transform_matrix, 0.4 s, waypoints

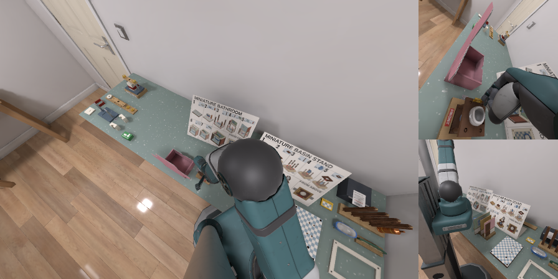R 41 451 126, 6 0 -100, -10 100 0, 0, tips 21 44 80, 17 48 124, 6 43 74. Base. Head 61 62. Camera -29 229 900, 22 40 -89, 87 -49 0
matrix: -0.993 -0.099 0.062 0.041 -0.099 0.995 0.002 0.451 -0.062 -0.004 -0.998 0.126; gripper: 0.000; thumb: 0.021 0.044 0.080; index: 0.017 0.048 0.124; middle: 0.006 0.043 0.074
base: 0.000 0.000 0.000
head: 1.064 1.090

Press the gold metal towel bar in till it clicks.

matrix: -0.993 -0.100 0.060 0.042 -0.100 0.995 0.002 0.451 -0.060 -0.004 -0.998 0.117; index: 0.016 0.051 0.125; middle: 0.006 0.043 0.075
